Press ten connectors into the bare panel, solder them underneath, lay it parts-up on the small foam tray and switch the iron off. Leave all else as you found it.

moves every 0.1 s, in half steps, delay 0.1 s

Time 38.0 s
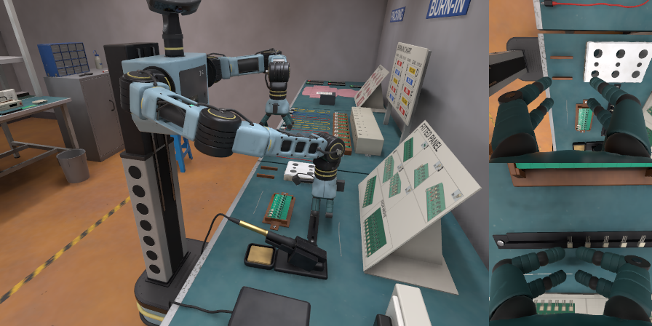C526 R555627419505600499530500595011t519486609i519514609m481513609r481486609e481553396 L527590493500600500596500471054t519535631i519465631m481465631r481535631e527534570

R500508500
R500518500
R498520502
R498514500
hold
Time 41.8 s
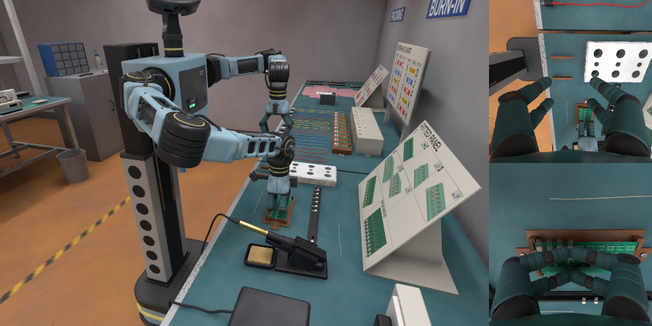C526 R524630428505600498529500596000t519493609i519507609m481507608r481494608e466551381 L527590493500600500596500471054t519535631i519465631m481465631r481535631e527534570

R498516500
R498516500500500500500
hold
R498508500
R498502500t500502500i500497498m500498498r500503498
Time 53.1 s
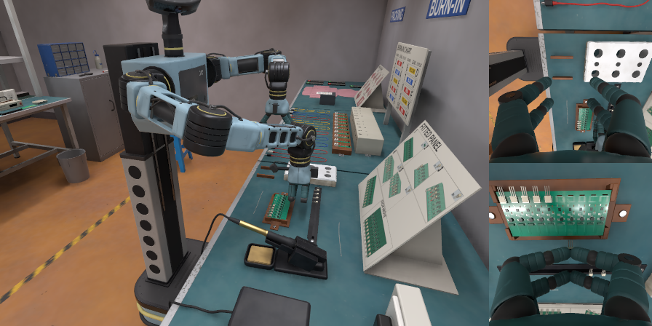C526 R536625433507600498530500595000t519493608i519507608m481506608r481493608e474549388 L527590493500600500596500471054t519535631i519465631m481465631r481535631e527534570

R419514507
R448516505
R474514503
R490510501
hold
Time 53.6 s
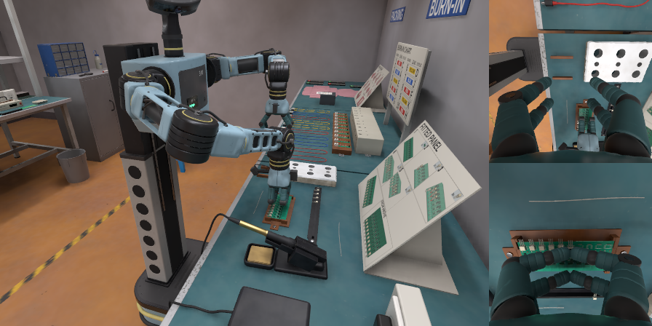C526 R525628434506600498530500595000t519493608i519507608m481506608r481493608e470550384 L527590493500600500596500471054t519535631i519465631m481465631r481535631e527534570

hold
hold
R502502500500498500500
R504506500
R504508500
R500510500
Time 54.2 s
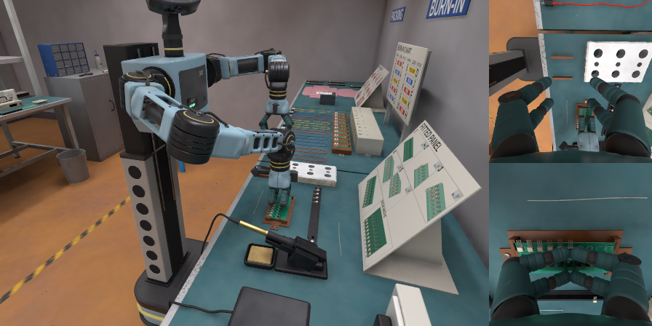C526 R526629434505600498529500596000t519493608i519507608m481506608r481493608e470551384 L527590493500600500596500471054t519535631i519465631m481465631r481535631e527534570

R498514500
R498514500
R498514500
hold
R498506502
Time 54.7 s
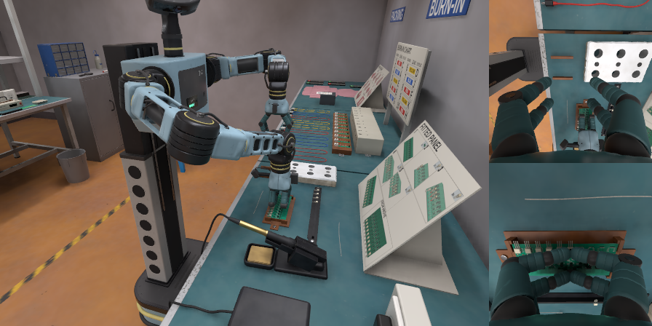C526 R526630434505600498529500596000t519493607i519507608m481506608r481493608e470552385 L527590493500600500596500471054t519535631i519465631m481465631r481535631e527534570

R498500502i500498500m500498499r500502499
R498498502t500501500i500499500m500499500r500501500
R498494500t500499500i500501500m500501500r500499500
R498486502t500497500i500504500m500503500r500497500
R504476502t500495500i500505500m500505500r500495500
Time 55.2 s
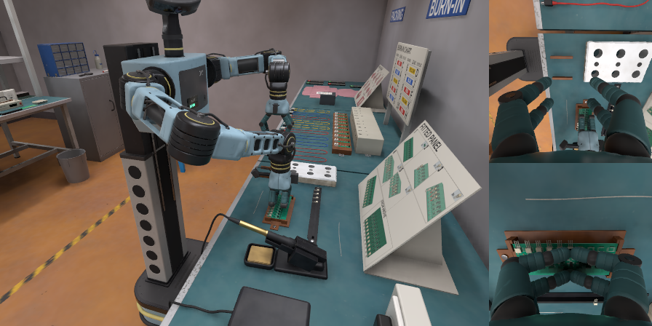C526 R526629434505600498529500596000t519492607i519508608m481507608r481492608e470551384 L527590493500600500596500471054t519535631i519465631m481465631r481535631e527534570

R532470504t500495500i500505500m500506500r500495500
R566470506t500496501i500503501
R592476507i500502501m500504501r500497501e555490551
R604486510
R606498510
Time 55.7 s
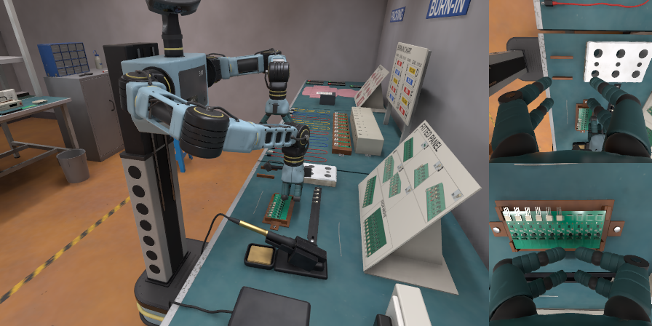C526 R540624435504600498529500596010t519487608i519513609m481513609r481486609e478549392 L527590493500600500596500471054t519535631i519465631m481465631r481535631e527534570

R604510510
R592518509
R576518506
R546512505
R520506501
